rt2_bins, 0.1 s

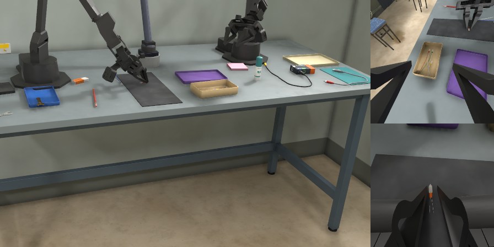R 218 -118 794, -2 61 -79, 100 4 0, 16. L 340 187 948, 21 -72 -66, -98 -13 -17, 66. Camera 1806 -864 1416, -78 46 -41, 48 87 6

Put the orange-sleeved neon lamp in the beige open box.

0 128 128 128 128 128 128 197 128 128 128 128 128 128 0
